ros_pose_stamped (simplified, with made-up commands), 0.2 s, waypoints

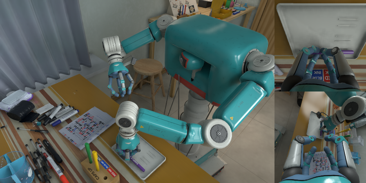R 489 -23 187, 21 73 -65, 96 -28 -1, 34, tips 0 -24 123, 24 0 123, 0 24 123, -24 0 123. L 565 135 20, 1 0 -100, -82 58 -1, 8, tips 0 9 121, 11 0 122, 0 -13 122, -13 0 122. Base. Camera 787 529 680, -44 -66 -61, -83 55 0
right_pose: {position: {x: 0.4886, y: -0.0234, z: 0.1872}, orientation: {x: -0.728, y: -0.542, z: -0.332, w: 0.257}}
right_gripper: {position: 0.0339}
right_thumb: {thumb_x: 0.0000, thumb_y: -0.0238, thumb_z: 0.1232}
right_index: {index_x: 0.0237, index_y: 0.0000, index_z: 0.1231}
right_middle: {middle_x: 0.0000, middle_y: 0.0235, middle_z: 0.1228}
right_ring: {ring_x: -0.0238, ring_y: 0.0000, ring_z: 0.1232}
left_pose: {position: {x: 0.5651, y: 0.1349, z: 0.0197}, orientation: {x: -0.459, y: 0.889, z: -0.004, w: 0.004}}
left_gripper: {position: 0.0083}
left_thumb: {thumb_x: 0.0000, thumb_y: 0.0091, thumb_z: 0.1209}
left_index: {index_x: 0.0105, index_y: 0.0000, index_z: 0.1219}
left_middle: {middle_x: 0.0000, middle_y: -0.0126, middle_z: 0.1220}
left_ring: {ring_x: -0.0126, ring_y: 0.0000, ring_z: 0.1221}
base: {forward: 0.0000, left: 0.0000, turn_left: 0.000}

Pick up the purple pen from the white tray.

right_pose: {position: {x: 0.4886, y: -0.0233, z: 0.1873}, orientation: {x: -0.730, y: -0.543, z: -0.328, w: 0.255}}
right_index: {index_x: 0.0239, index_y: 0.0000, index_z: 0.1230}
right_middle: {middle_x: 0.0000, middle_y: 0.0242, middle_z: 0.1230}
right_ring: {ring_x: -0.0250, ring_y: 0.0000, ring_z: 0.1225}
left_pose: {position: {x: 0.5546, y: 0.1181, z: 0.0681}, orientation: {x: -0.446, y: 0.890, z: -0.092, w: 0.029}}
left_gripper: {position: 0.0000}
left_thumb: {thumb_x: 0.0000, thumb_y: -0.0170, thumb_z: 0.0988}
left_index: {index_x: -0.0266, index_y: 0.0000, index_z: 0.0835}
left_middle: {middle_x: 0.0000, middle_y: 0.0259, middle_z: 0.0843}
left_ring: {ring_x: 0.0267, ring_y: 0.0000, ring_z: 0.0835}
base: {forward: -0.0005, left: 0.0000, turn_left: 0.000}
